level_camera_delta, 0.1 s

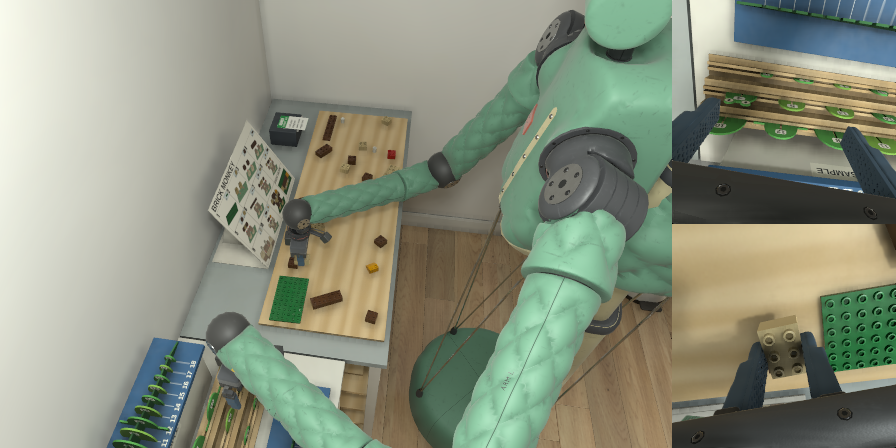R -119 1281 939, 0 100 0, -7 0 -100, 31. L -213 1084 457, 0 100 0, -23 0 -97, 110. Base. Camera 2112, -1 77 64, 100 1 0

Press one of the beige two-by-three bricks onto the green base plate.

R485502446499504500490 L500500500500500500500 B500500500
